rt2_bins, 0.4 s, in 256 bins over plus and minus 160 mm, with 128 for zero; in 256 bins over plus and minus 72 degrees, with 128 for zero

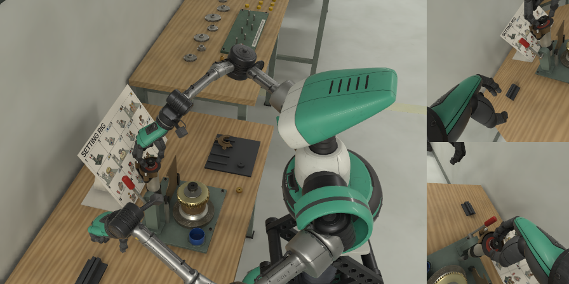R 537 -106 308, -1 -1 -100, 96 27 -1, 29, tips 15 25 124, 25 69 126, 6 69 126, -10 42 56, -22 41 51. L 600 203 312, 0 1 -100, -71 70 0, 45, tips 15 -17 124, 23 -77 125, 6 -77 125, -10 -40 66, -21 -39 60. Base. Camera 351 922 1321, 0 -74 -67, -100 0 1

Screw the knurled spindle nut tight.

0 128 127 128 127 128 206 178 128 128 128 127 128 128 128 128 128 128 127 133 128 127 132 128 128 128 128 128 128 134 128 128 128 128 128 128 128 128 128 128 128 128 128 128 128 128 128 128
